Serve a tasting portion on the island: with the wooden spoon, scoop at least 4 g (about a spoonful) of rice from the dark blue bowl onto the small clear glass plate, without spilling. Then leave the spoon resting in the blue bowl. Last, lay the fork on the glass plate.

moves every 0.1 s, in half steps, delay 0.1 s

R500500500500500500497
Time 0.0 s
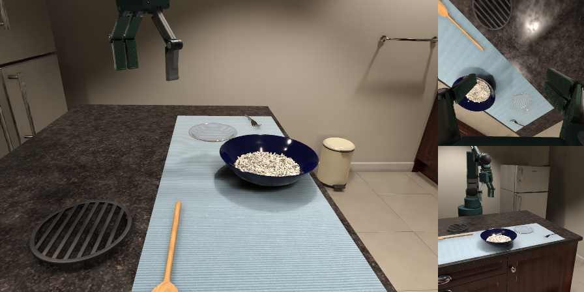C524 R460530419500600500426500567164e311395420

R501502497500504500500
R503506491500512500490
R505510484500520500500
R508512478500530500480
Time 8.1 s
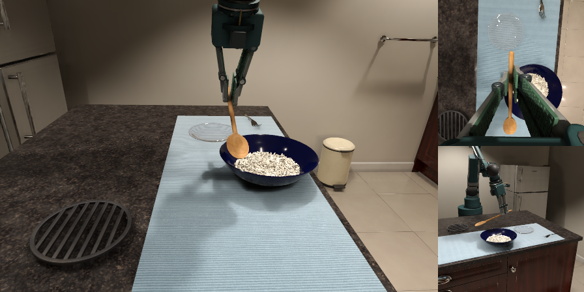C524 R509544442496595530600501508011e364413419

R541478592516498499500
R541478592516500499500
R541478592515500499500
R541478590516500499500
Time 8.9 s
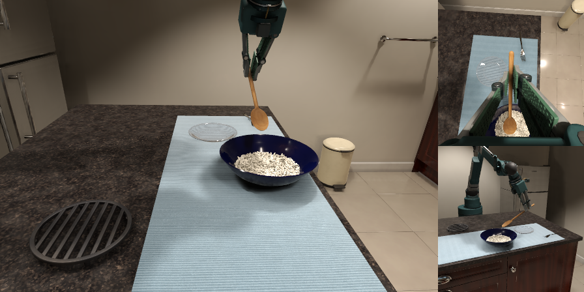C524 R526536479494587549599501510011e378423428

R506528481523500501500
R504524482515500501500
R502514487507500502500
hold
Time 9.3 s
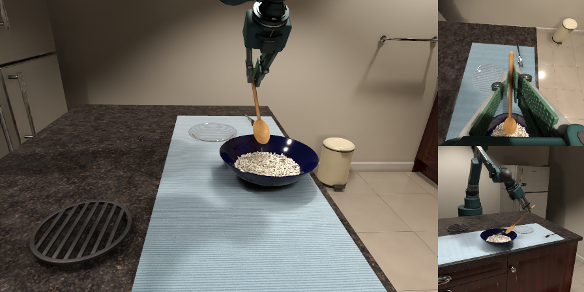C524 R528541477494578562599500510011e383427424

hold
hold
R503516495497500499500
R505532490496500499500
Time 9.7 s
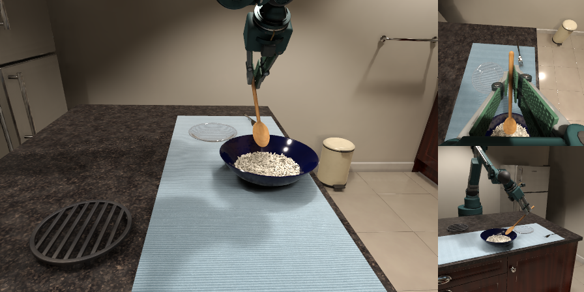C524 R528541477493578563599500510011e383427423

R505546484494500500500
R503552478489500499500
R504556475484500497500
R504554473478500497500
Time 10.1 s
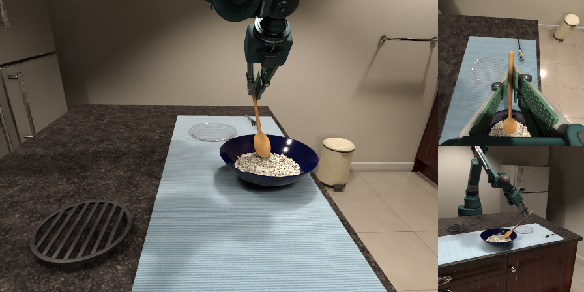C524 R529551473494580560599500510011e386429423

R503548472476500498500
R502542470476500498500
R502538468477500499500
R502534468477500499500
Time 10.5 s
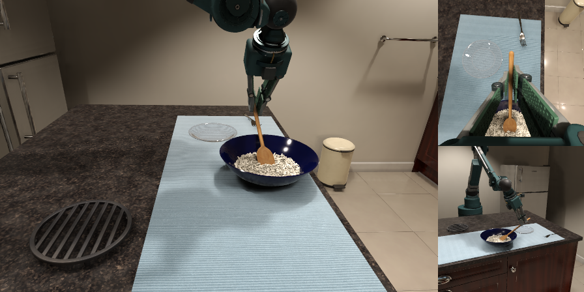C524 R530562467495588547599500510011e387431425

R504528467478500497500
R502522470480500496500
R502516474480500498500
R502512480478500499500
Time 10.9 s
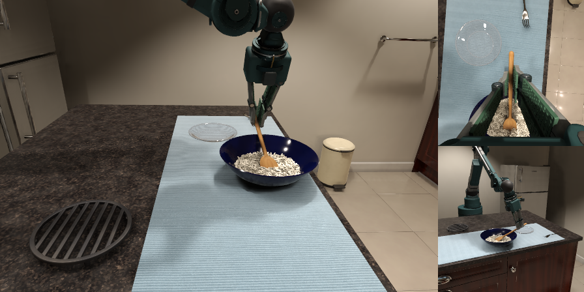C524 R530568460497594533599500510011e388431426

R501508491478500497500
R501506502478500497500
R499504509478500499500
R499500511480500498500
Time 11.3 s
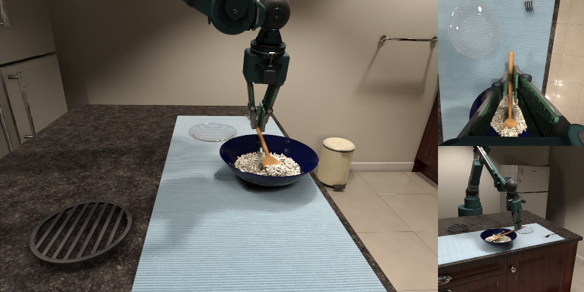C524 R531571457498598519599500510011e387431429

R499494515480500498500
R499490515478500497500
R499488515476500498500
R496486514476500498500
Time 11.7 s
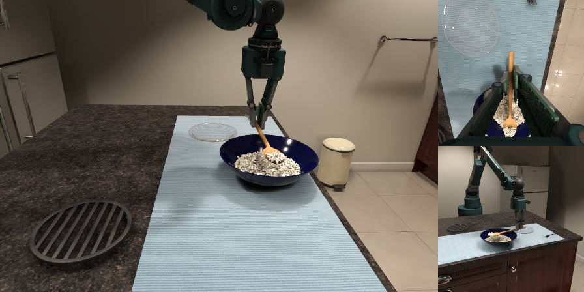C524 R531570460500600504600500510011e386431435

R491488524478500497500
R484492535480500498500
R476496554487500500500
R469498572
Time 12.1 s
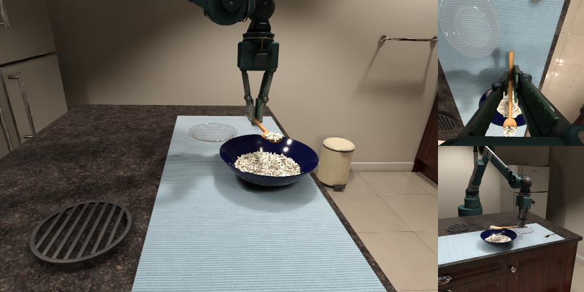C524 R529567464501599490600500510011e384430442

R464500580
R462502582
R462502580
R464500580
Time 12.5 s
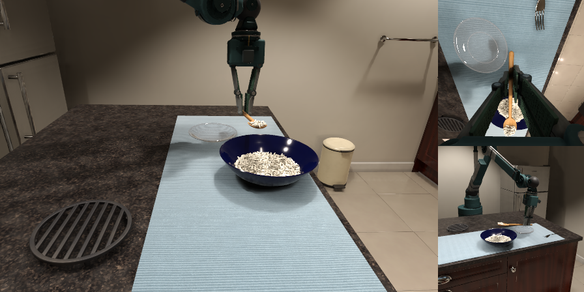C524 R521567482502599485600500510011e380428449

R464500580
R464500582
R462500582
R464500580
